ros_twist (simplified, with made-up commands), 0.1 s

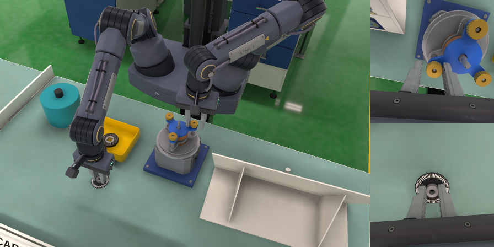R 611 -80 17, -1 0 -100, 1 -100 0, 18. L 419 156 175, -1 0 -100, 13 -99 0, 31. Base. Camera 1066 334 916, -64 -21 -74, -36 93 4

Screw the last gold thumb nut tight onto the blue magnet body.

right_twist: {linear: {x: 0.000, y: 0.000, z: 0.000}, angular: {x: 0.00, y: 0.00, z: 0.00}}
right_gripper: {position: 0.000}
left_twist: {linear: {x: 0.000, y: 0.000, z: 0.000}, angular: {x: -0.02, y: 0.04, z: 2.08}}
left_gripper: {position: 0.031}
cmd_vel: {linear: {x: 0.000, y: 0.000}, angular: {z: 0.00}}
